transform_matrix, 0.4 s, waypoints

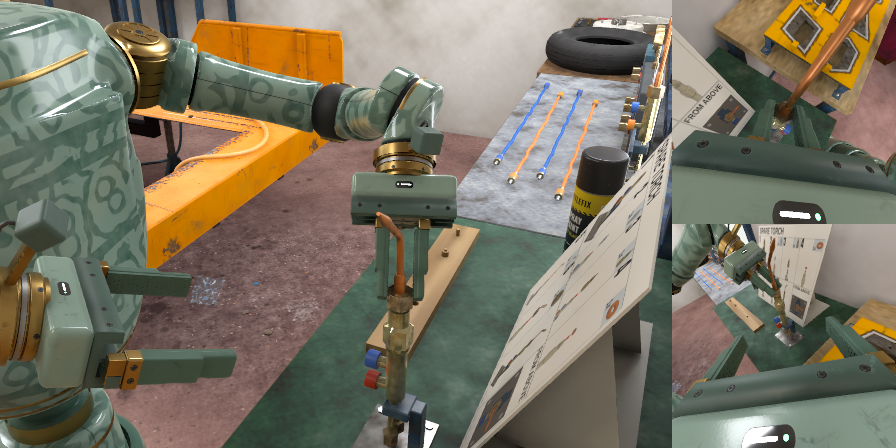R 428 -115 286, 54 75 -37, 81 -58 0, 110. L 539 76 233, 25 -66 -71, -93 -36 1, 26. Base. Camera 719 -432 602, -39 78 -48, 90 44 -1
right matrix: 0.216 0.812 0.542 0.428 0.301 -0.584 0.754 -0.115 0.929 0.001 -0.371 0.286; gripper: 0.110
left matrix: 0.263 -0.932 0.250 0.539 -0.662 -0.363 -0.656 0.076 0.702 0.007 -0.712 0.233; gripper: 0.026
base: 0.000 0.000 0.000

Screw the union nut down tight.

right matrix: 0.216 0.812 0.542 0.428 0.301 -0.584 0.754 -0.116 0.929 0.001 -0.370 0.286
left matrix: 0.024 -1.000 0.003 0.539 -0.705 -0.019 -0.709 0.074 0.709 0.015 -0.705 0.231; gripper: 0.022
